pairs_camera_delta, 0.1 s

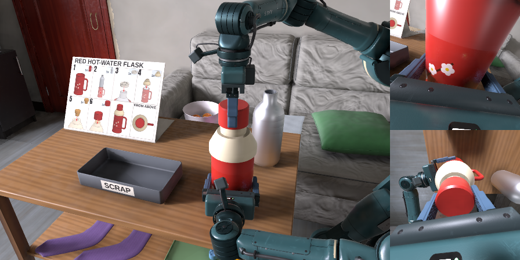R 87 -37 706, 4 87 48, 13 -49 86, 69. L 97 131 800, 16 -43 89, 99 5 -15, 105. Base. Camera 596, -4 -87 -48

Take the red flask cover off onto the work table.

R: position x=-6 y=-43 z=-11 rotation rx=+0.0 ry=-0.1 rz=+0.0 grip=-10 | L: position x=+0 y=+0 z=+0 grip=-10
